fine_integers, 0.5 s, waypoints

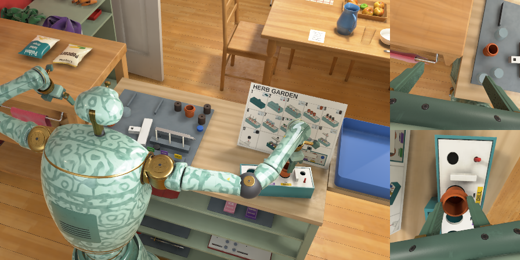R 405 -673 127, 1 2 -100, -86 -51 -2, 44. L 361 332 226, 44 0 -90, 0 -100 0, 110. Base. Camera -709 -620 1391, 67 21 -72, 31 -95 2
40467,-67317,12661,-27136,15441,-33,4395,36121,33165,22643,30591,0,7138,11000,0,0,0

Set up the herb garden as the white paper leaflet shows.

40096,-67467,12480,-26308,14934,-927,3747,36045,33126,22608,30589,2,7137,11000,26,18,8
